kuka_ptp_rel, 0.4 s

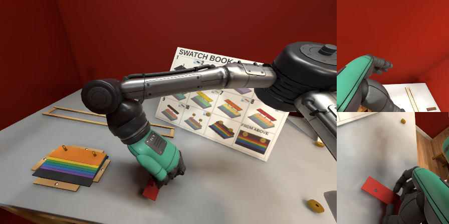R joints 136 25 -105 112 127 -111 -149, 392 -96 17, 0 0 -100, -61 -79 0, 14, tips 17 26 107, 17 66 108, 6 44 69, -10 40 62, -21 39 56. L joints 123 127 -8 129 125 -94 110, 238 329 386, 80 -49 -36, -48 -87 10, 96, tips 15 12 123, 21 -106 124, 4 -106 125, -13 -107 122, -28 -104 102. Torso joints 76. Base. Head -20 14. Camera 257 -32 306, 75 -33 -57, -32 -94 13

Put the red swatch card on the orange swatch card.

R: PTP_REL {A1 0.71, A2 0.05, A3 -0.28, A4 0.05, A5 0.38, A6 0.09, A7 -0.25}
R: GRIP(0.0)
R: SET_middle({middle_x 0.0, middle_y 0.1, middle_z -4.4})
R: SET_ring({ring_x 0.2, ring_y 0.8, ring_z -3.4})
R: SET_little({little_x -1.1, little_y 1.1, little_z -2.6})
L: PTP_REL {A1 -0.14, A2 0.03, A3 0.31, A4 -0.23, A5 0.10, A6 -0.09, A7 -0.04}
